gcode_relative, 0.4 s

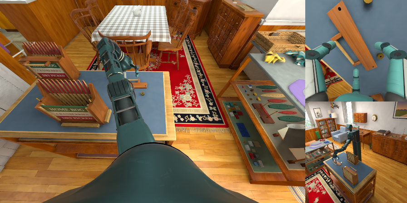R 659 176 935, 0 0 -100, -52 86 0, 107, tips 0 -65 153, 52 30 153, -52 30 153. Base. Camera 103 1 1429, 59 1 -81, 1 -100 0

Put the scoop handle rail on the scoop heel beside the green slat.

G91 G1 X0.0 Y0.5 Z-7.9 A0.0 B0.0 C0.0 S85.6
M100 (thumb) 0.0 10.3 0.0
M100 (index) -4.9 -3.1 0.0
M100 (middle) 5.0 -3.4 0.0
